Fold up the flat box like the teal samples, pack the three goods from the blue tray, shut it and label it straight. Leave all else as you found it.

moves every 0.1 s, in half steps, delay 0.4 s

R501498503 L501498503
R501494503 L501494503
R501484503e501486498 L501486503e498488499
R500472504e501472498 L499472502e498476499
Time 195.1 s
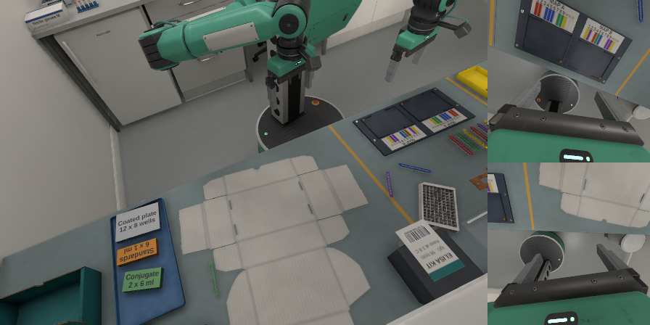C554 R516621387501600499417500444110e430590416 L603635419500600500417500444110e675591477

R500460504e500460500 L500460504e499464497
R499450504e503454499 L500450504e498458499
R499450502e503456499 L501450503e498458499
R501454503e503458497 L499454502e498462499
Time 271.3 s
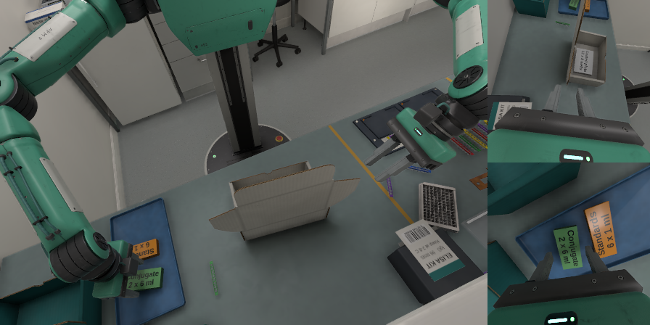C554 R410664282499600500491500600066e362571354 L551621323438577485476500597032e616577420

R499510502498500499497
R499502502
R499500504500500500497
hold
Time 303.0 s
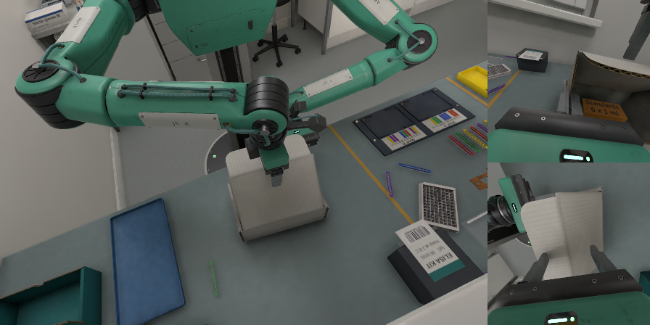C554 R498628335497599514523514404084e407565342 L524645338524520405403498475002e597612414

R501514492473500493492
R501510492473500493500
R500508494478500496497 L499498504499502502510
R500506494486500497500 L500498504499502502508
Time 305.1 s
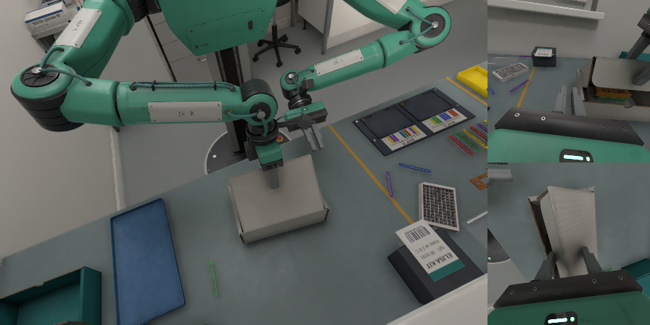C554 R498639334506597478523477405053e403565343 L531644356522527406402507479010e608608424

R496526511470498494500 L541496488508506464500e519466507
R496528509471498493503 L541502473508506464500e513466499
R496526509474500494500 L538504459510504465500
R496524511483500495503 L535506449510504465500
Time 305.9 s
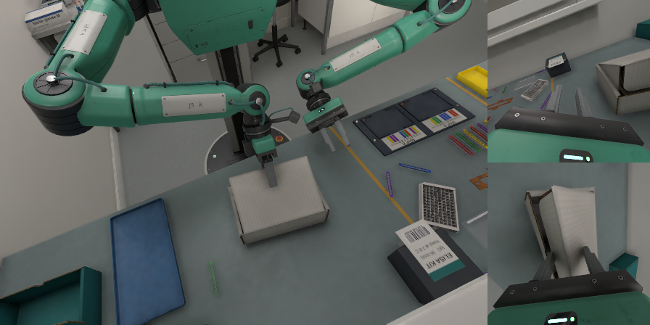C554 R497647337513585449520447418057e405570343 L547643354528526408413548488028e615595428

R496502509524500505500 L530506447508506464500
R498500506510500502500 L530506447510504465500
L529506449510504465500e488482471
L529506449510506465500e487476469
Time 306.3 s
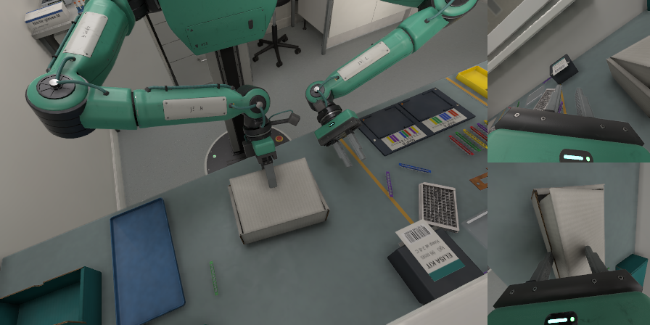C554 R497649340510591461522460411064e404571343 L555645341531525408430571496028e614589422

L533506444510506465500
L534506441510506465500
L531506443510506465500
L527506448510506465500e480488468
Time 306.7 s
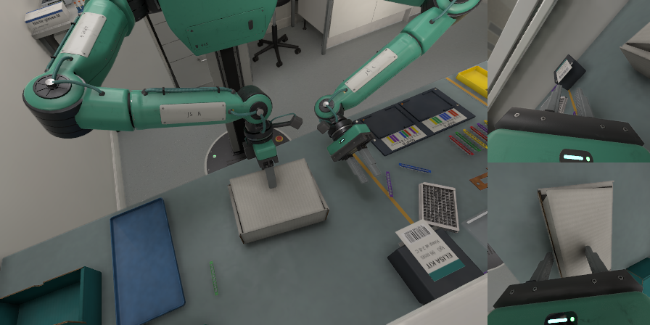C554 R496650341509594468522467408064e403571343 L562646330534523409450587503028e612585417

L522506451508504464500e477488465
L518506455507504466500e474492464
L510502474506504479500
L503498493
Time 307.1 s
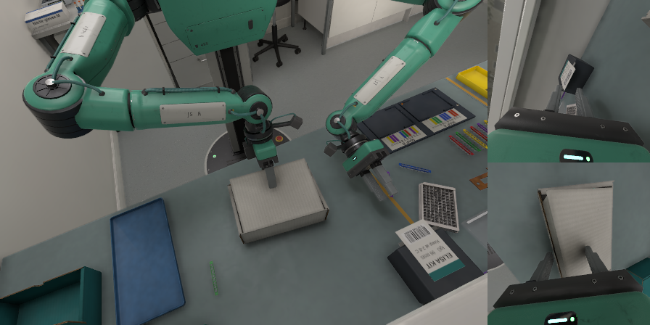C554 R496650341509594468522467408064e403570343 L569648317535520409474596511028e609582412

hold
hold
hold
hold
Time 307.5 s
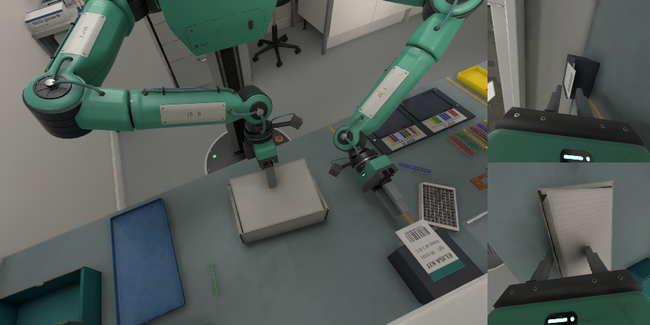C554 R496650341509594468522467408064e403570343 L572649309536517408493598516028e606581407

L497498501
L496500500
hold
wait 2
R498502506516500504504
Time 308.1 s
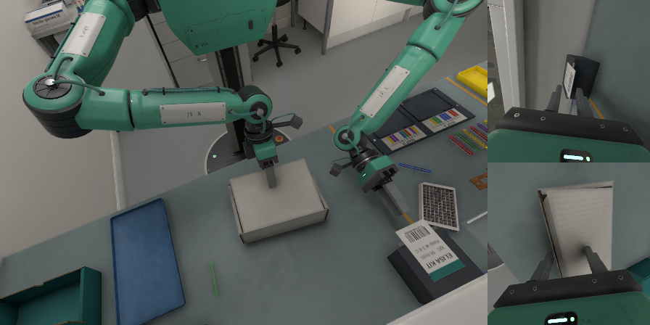C554 R496650341509594468522467408064e403571343 L572649310536518408493598516028e606581407

R496504509529500507508
R496506509535500510500
R496508511533500509500
R496512509527500507500
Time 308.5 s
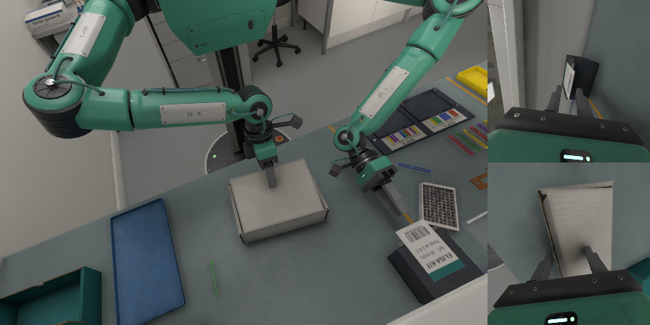C554 R496650341508595471523470407068e403571343 L572650310536518408493598516028e606581407

R498514506522500504500
R497514503514500503500
R497516503
R497516501
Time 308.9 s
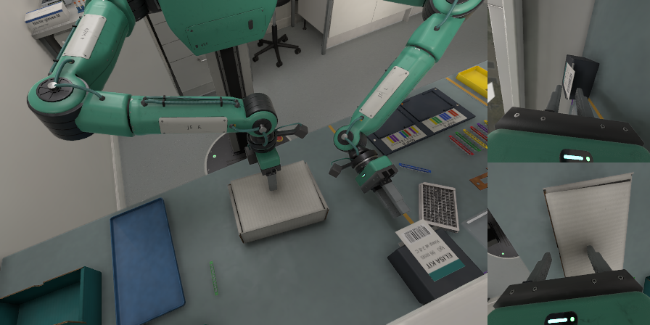C554 R496651343502600494524494403072e404573343 L572650309536518408493598517028e606581407

R497514501
R497512501
hold
hold
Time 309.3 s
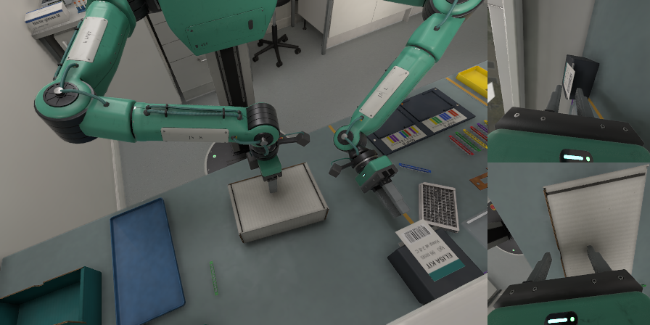C554 R496654343501600500524499403072e405575343 L572650310536518408493598516028e606581407

R497490501e503492499 L508504486499498497500
R499466497502500501460e499476497 L516508472
R503442477502500501460 L518508464
R507432455500500500460 L513504468
